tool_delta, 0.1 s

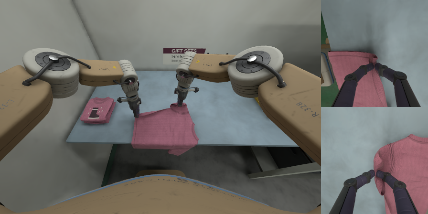R 116 517 437, 0 99 17, 0 17 -99, 0, tips 0 -6 146, 0 10 146. L -139 548 370, 0 100 -1, 0 1 100, 0, tips 0 8 146, 0 -8 147. Base. Head 0 52. Camera 621, 0 79 61, 100 0 0

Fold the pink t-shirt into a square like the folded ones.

R499491534504500500500t500527483i500463477 L500509520499500500500t500474484i500537474 B500500500
